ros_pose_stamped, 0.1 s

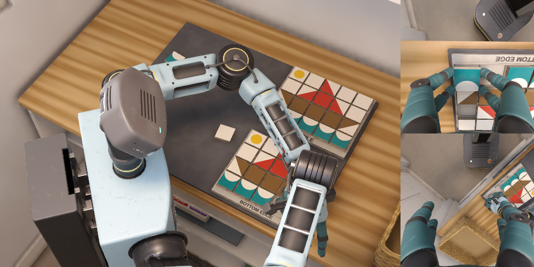R 372 -176 335, 0 0 -100, 0 100 0, 112, tips 19 -66 131, 19 66 131, -19 66 131, -19 -66 131. L 445 -20 50, 0 0 -100, -70 71 0, 41, tips 18 28 130, 19 -29 131, -19 -29 131, -19 28 131. Base. Camera 76 -668 1509, 10 54 -83, 97 -24 -4
right_pose: {position: {x: 0.3719, y: -0.1757, z: 0.3348}, orientation: {x: 0.000, y: -1.000, z: -0.001, w: 0.001}}
right_gripper: {position: 0.1117}
right_thumb: {thumb_x: 0.0186, thumb_y: -0.0658, thumb_z: 0.1312}
right_index: {index_x: 0.0186, index_y: 0.0657, index_z: 0.1312}
right_middle: {middle_x: -0.0186, middle_y: 0.0657, middle_z: 0.1312}
right_ring: {ring_x: -0.0186, ring_y: -0.0657, ring_z: 0.1312}
left_pose: {position: {x: 0.4451, y: -0.0197, z: 0.0505}, orientation: {x: -0.380, y: 0.925, z: -0.001, w: 0.002}}
left_gripper: {position: 0.0413}
left_thumb: {thumb_x: 0.0185, thumb_y: 0.0284, thumb_z: 0.1304}
left_index: {index_x: 0.0186, index_y: -0.0291, index_z: 0.1309}
left_middle: {middle_x: -0.0186, middle_y: -0.0291, middle_z: 0.1309}
left_ring: {ring_x: -0.0186, ring_y: 0.0285, ring_z: 0.1308}
base: {forward: 0.0000, left: 0.0000, turn_left: 0.000}

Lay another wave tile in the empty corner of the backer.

right_pose: {position: {x: 0.3719, y: -0.1757, z: 0.3347}, orientation: {x: 0.000, y: -1.000, z: 0.000, w: 0.001}}
left_pose: {position: {x: 0.4452, y: -0.0184, z: 0.0409}, orientation: {x: -0.380, y: 0.925, z: -0.001, w: 0.002}}
left_gripper: {position: 0.0266}
left_thumb: {thumb_x: 0.0185, thumb_y: 0.0164, thumb_z: 0.1273}
left_index: {index_x: 0.0186, index_y: -0.0096, index_z: 0.1251}
left_middle: {middle_x: -0.0186, middle_y: -0.0094, middle_z: 0.1251}
left_ring: {ring_x: -0.0186, ring_y: 0.0091, ring_z: 0.1251}
base: {forward: 0.0000, left: -0.0001, turn_left: 0.000}
